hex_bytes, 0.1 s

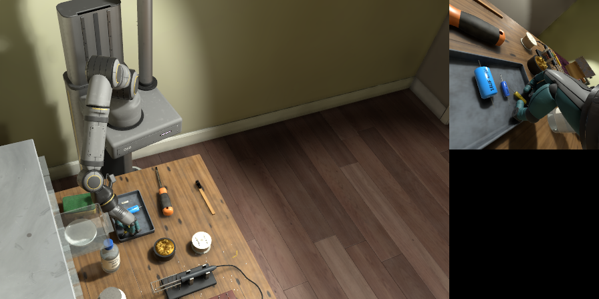R -155 1323 800, 3 100 -4, 88 -4 -48, 12, tips 14 22 91, 14 57 92, 5 37 62. Camera 2191, 8 75 66, 99 -11 0

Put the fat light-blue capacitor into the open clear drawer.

8507DE7928208178B6C3D800800800800800800800800800
